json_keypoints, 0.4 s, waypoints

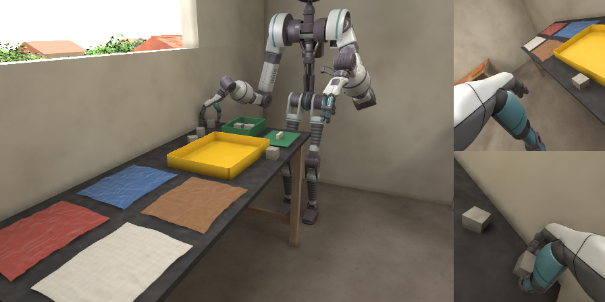R 507 -454 53, -1 0 -100, 46 -89 -1, 63, tips 21 16 153, 30 99 155, 6 100 155. L 723 350 214, 0 0 -100, -100 0 0, 119, tips 21 13 152, 30 -130 154, 6 -130 154. Base. Camera 2142 700 565, -79 -50 -35, -53 85 -3
{"right": {"points": [507.8, -454.8, 172.6, 488.1, -417.6, 52.8, 526.4, -491.1, 52.4], "thumb": [21.3, 16.3, 153.3], "index": [30.0, 99.4, 154.6], "middle": [5.5, 99.9, 154.9]}, "left": {"points": [722.8, 350.2, 334.1, 653.2, 350.1, 214.2, 792.2, 350.2, 214.1], "thumb": [21.4, 13.5, 151.9], "index": [30.0, -129.6, 153.6], "middle": [5.8, -130.1, 154.5]}, "base": [0.0, 0.0, 0.000]}

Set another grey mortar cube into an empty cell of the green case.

{"right": {"points": [507.8, -454.8, 173.6, 490.4, -422.1, 53.8, 524.1, -486.6, 53.4], "thumb": [21.4, 20.8, 153.3], "index": [30.0, 95.1, 154.6], "middle": [5.6, 94.4, 154.9]}, "left": {"points": [722.7, 350.2, 334.1, 653.1, 350.1, 214.2, 792.1, 350.1, 214.1]}, "base": [-0.1, -0.1, 0.000]}
